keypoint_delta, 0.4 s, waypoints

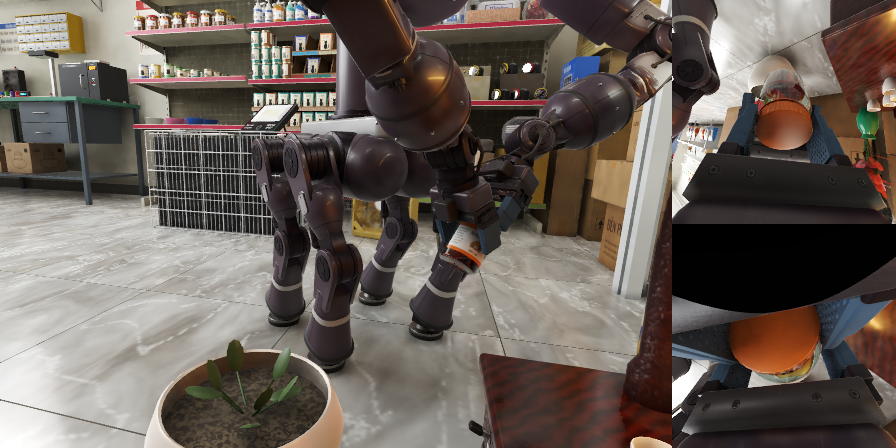R 243 161 677, 33 93 18, 50 -1 -87, 83. L 275 125 694, -53 79 -32, 52 0 -85, 60. Camera 536, 0 20 98, 100 -2 0

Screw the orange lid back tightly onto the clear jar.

R500500500515500475486500525 L500500500492499513507499487
